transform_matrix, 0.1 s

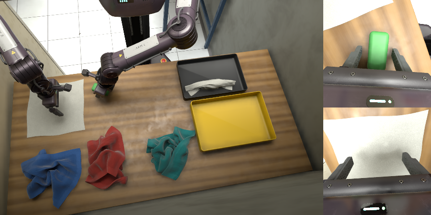R 428 -388 71, 0 0 -100, 100 0 0, 110. L 368 -214 21, -18 -33 -93, -88 48 0, 66. Base. Camera 838 -23 1012, -32 8 -94, 15 99 3
right matrix: 0.001 1.000 0.001 0.428 1.000 -0.001 0.004 -0.388 0.004 0.001 -1.000 0.071; gripper: 0.110
left matrix: -0.441 -0.879 -0.179 0.368 -0.817 0.476 -0.326 -0.214 0.372 0.003 -0.928 0.021; gripper: 0.066
base: 0.000 0.000 0.000

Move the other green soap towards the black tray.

right matrix: 0.001 1.000 0.001 0.428 1.000 -0.001 0.003 -0.388 0.003 0.001 -1.000 0.071
left matrix: -0.440 -0.880 -0.179 0.368 -0.817 0.475 -0.328 -0.214 0.373 0.002 -0.928 0.018
